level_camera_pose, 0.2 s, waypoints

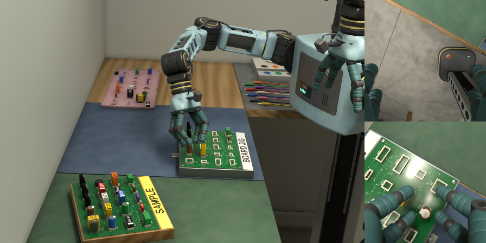R 58 675 1401, 25 88 -41, -85 0 -52, 26, tips 19 -21 132, 19 21 131, -19 20 132, -19 -20 131. L 355 401 1082, 0 100 0, -44 0 90, 112, tips 19 66 131, 19 -66 131, -19 -66 131, -19 66 131. Base. Camera 755, 2 40 91, 100 -5 0
R515669600525588459415500448026t500500500i500500500m500500500r500500500 L589600521500600500456500590112t500500500i500500500m500500500r500500500 B500500500

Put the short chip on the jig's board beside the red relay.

R509664612520586454408500460025t500502500
